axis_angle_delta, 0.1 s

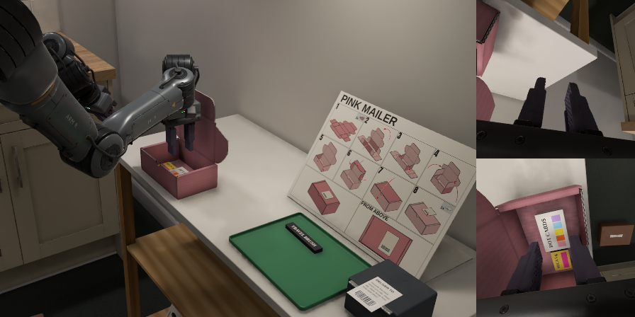R 588 -145 112, 1 0 -100, -91 42 -1, 39. L 601 99 117, 61 0 -79, -1 100 0, 28. Base. Camera -414 -912 726, 77 45 -46, 52 -85 3

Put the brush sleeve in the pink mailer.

right position: -2.1 -5.0 -0.1; rotation: -0.11 0.17 -0.98 1.5; gripper: 3.7
left position: 0.0 0.0 0.0; rotation: 0.50 -0.77 0.40 0.1
base: 0.0 0.0 0.0
